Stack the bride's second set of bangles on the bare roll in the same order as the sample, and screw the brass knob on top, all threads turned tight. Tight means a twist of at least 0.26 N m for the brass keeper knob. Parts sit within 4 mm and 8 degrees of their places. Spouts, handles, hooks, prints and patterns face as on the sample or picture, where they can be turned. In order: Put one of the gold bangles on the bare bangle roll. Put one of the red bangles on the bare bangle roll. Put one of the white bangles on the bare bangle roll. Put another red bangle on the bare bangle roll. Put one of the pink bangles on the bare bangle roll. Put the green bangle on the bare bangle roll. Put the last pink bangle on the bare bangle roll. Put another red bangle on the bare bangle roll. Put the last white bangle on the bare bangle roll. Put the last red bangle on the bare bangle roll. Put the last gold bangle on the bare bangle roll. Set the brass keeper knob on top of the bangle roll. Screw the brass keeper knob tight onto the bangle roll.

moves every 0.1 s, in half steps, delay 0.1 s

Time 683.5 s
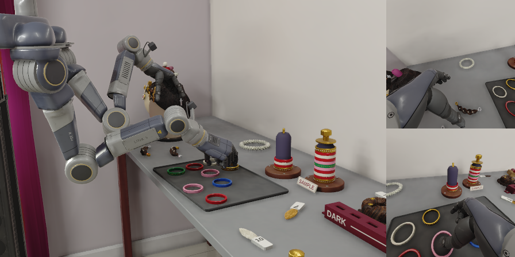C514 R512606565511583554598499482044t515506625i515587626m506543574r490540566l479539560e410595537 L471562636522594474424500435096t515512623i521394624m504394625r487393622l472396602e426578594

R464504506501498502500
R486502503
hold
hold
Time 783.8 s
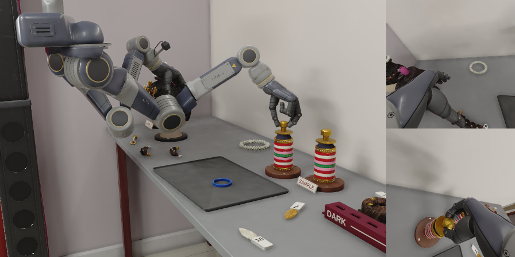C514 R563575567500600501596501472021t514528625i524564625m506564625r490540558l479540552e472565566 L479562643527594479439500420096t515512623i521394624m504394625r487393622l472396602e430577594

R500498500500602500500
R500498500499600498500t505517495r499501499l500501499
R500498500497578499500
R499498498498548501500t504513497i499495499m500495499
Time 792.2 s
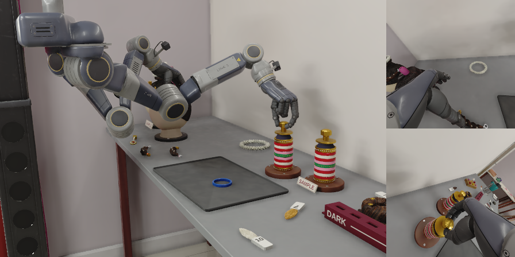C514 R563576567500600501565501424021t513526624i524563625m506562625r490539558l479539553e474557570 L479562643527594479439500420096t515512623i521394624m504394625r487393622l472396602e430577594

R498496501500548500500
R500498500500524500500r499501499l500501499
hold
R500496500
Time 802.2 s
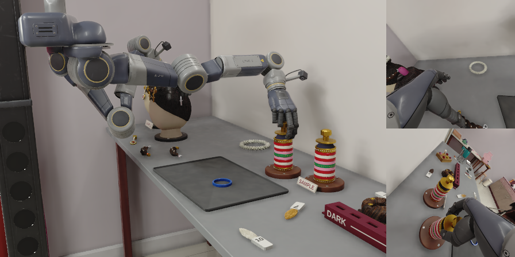C514 R566584568501600501514501401034t520521624i525568625m507572625r490544556l478542551e488534562 L479562643527594479439500420096t515512623i521394624m504394625r487393622l472396602e430577594

R487494498500500500500
hold
hold
hold
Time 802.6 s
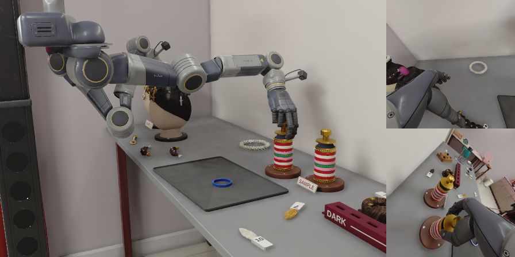C514 R566584568501600502515502401034t521521624i524568625m507572625r490544556l478542551e488534562 L479562643527594479439500420096t515512623i521394624m504394625r487393622l472396602e430577594

R492498498500500500500
hold
hold
hold
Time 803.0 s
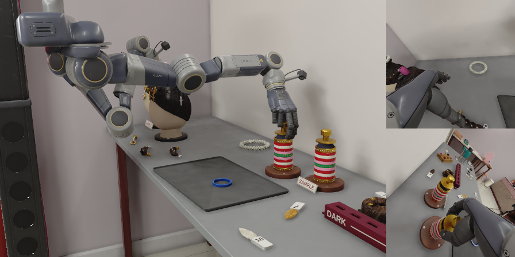C514 R566584568502600502516502401034t520521624i524568625m506572625r490544556l478542551e488534562 L478562643527594479439500420096t515512623i521394624m504394625r487393622l472396602e430577594

R495498498500500500500
hold
hold
hold
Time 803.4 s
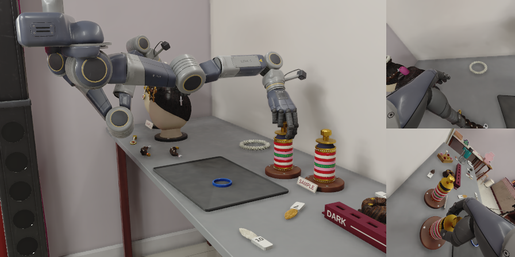C514 R566584568502600502516502401034t520521624i524568625m506572625r490544556l478542550e488534562 L478562643527594479439500420096t515512623i521394624m504394625r487393622l472396602e430577594

R486496499496504502500t497520495i499492498m500489497
R478492498495504503500t499508499i499497499m500496499
R478492501496502505500t500499500i500501500m500501500r500500501
R480492502497500504500t500498500i500502500m499502500r500501500
R484490500499498503500t499497500i500502500m499502500
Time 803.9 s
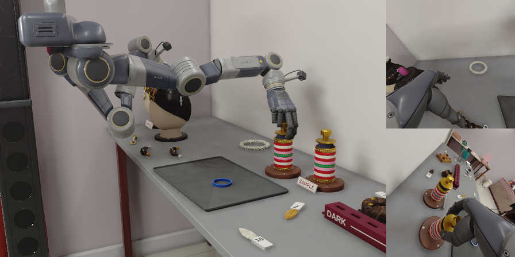C514 R565584568501600500515500401037t521520624i524570625m507574625r490544556l478542551e487536563 L480562643527594479439500420096t515512623i521394624m504394625r487393622l472396602e430577594

R487488498498496501500t499496500i499502500m499502500r500500499
R490476499499494498500t497489500i499511500m499509499r500498503l500499501
R491458500500492496500t494486500i499516500m499513499r500497506l501498505
R493430499502486492500t494489500i499514499m500512499r500498504l500498504
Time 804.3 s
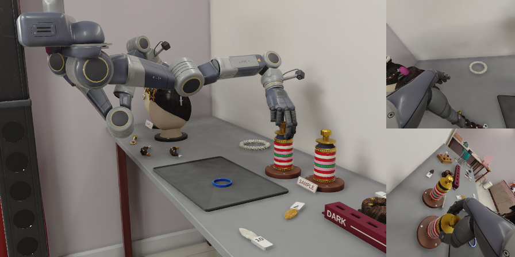C514 R564582568500600500518500402051t521513624i524578626m506581626r490544557l478542551e486538565 L479562643527594479439500420096t515512623i521394624m504394625r487393622l472396602e430577594

R489416497503480489500t497497500i500505500m500504500r500497504l501498506
R475424491505478488500i500499500m500498500r500498504
R458442486503478489500t500502500r500499504l501500504
R447452483503478489500i500498500r500500502l500500502
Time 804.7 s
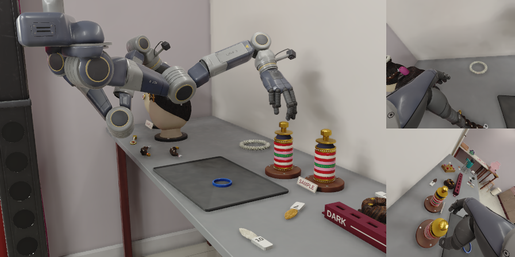C514 R562566567507600503531501405070t515505624i524589625m506590625r490540563l479539557e479545570 L479562643527594479439500420096t515512623i521394624m504394625r487393622l472396602e430577594

R432458480505476488500t500501500r500500502e450556521
R420464478507474487500r500500501e440556524
R413464475507474487500e431540533
R411464471505476488500e427518542
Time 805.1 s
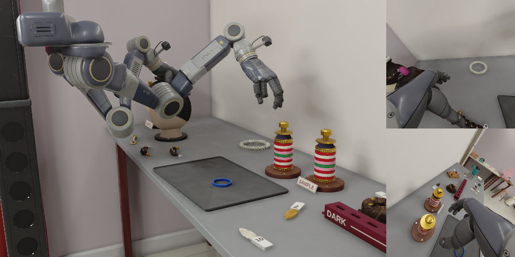C514 R548557564515598510549501413067t515506624i524587625m506588625r490540566l478539559e468558575 L479562643527594479439500420096t515512623i521394624m504394625r487393622l472396602e430577594

R426472477504484491500e438498541
R450482484502490495500e462498523
R475490491e486500508
R491496496
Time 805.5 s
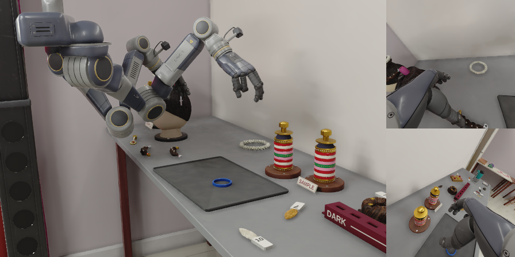C514 R533551559521597515560500420067t515506624i524587625m506588625r490540566l478539559e455560582 L478562643527594479439500420096t515512623i521394624m504394625r487393622l472396602e430577594

hold
hold
hold
hold
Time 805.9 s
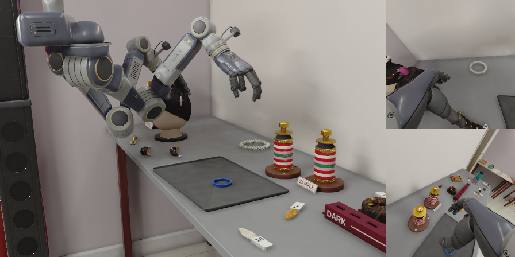C514 R532551559520597515560500420067t515506624i524587625m506588625r490540566l478539559e455560583 L479562643527594479439500420096t515512623i521394624m504394625r487393622l472396602e430577594

hold
hold
hold
hold
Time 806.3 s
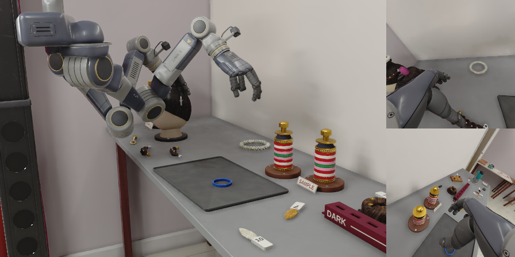C514 R532551559520597515560500420067t515506624i524587625m506588625r490540566l478539559e455560583 L479562643527594479439500420096t515512623i521394624m504394625r487393622l472396602e430577594

hold
hold
hold
hold
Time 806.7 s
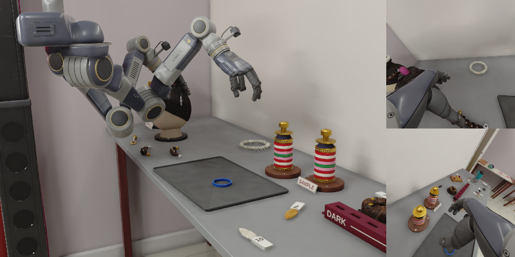C514 R532551559520597515560500420067t515506624i524587625m506588625r490540566l478539559e455560583 L479562643527594479439500420096t515512623i521394624m504394625r487393622l472396602e430577594

done
